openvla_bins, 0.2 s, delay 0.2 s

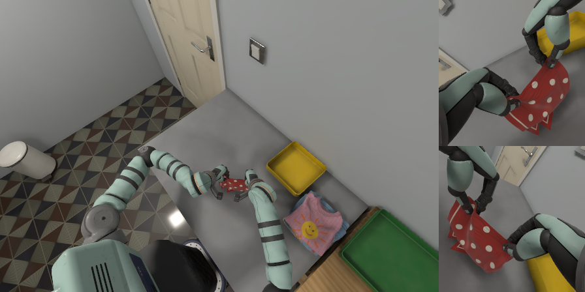R 115 152 883, -9 43 90, 2 -90 43, 0, tips 14 37 102, 14 49 105, 4 45 104. L 27 139 901, 31 47 83, -42 85 -33, 0, tips 11 -36 103, 17 -46 105, 2 -45 104. Base. Camera 983, -11 -47 -88

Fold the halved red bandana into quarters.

128 130 128 128 128 128 0 128 128 128 128 128 128 128 128 128 128 129 128 128 128 128 0 128 128 128 128 128 128 128 128 128 128 128 128
